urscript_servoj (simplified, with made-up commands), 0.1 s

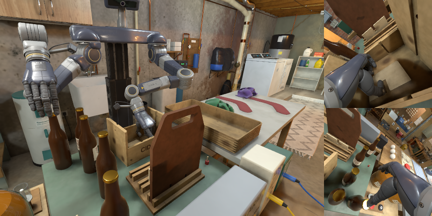R joints 68 59 -38 106 55 -105 5, 450 -391 276, 0 0 -100, 100 0 0, 96, tips 15 -12 123, 21 106 124, 4 106 125, -13 107 122, -28 104 102. L joints -2 67 -102 88 32 -91 111, 427 -64 35, 0 0 -100, -98 -22 0, 28, tips 16 -17 107, 16 -77 107, 6 -43 74, -10 -40 66, -21 -39 60. Torso joints 591. Base. Camera 1034 -359 463, -78 51 -36, 53 85 3
right: servoj([1.1902, 1.0259, -0.6693, 1.8522, 0.9609, -1.8359, 0.0835])
right: rq_move(0)
right: set_thumb([0.015, -0.012, 0.123])
right: set_index([0.021, 0.106, 0.124])
right: set_middle([0.004, 0.106, 0.125])
right: set_ring([-0.013, 0.107, 0.122])
right: set_little([-0.028, 0.104, 0.102])
left: servoj([-0.0373, 1.1641, -1.7799, 1.5429, 0.5532, -1.5935, 1.9408])
left: rq_move(181)
left: set_thumb([0.016, -0.017, 0.107])
left: set_index([0.016, -0.077, 0.107])
left: set_middle([0.006, -0.043, 0.074])
left: set_ring([-0.010, -0.040, 0.066])
left: set_little([-0.021, -0.039, 0.060])
set_torso([0.591])
set_base([0.000, 0.000, 0.0000])

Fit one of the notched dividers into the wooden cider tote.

left: servoj([-0.0387, 1.1512, -1.7870, 1.5294, 0.5412, -1.5809, 1.9426])
left: set_thumb([0.016, -0.016, 0.107])
left: set_index([0.016, -0.077, 0.108])
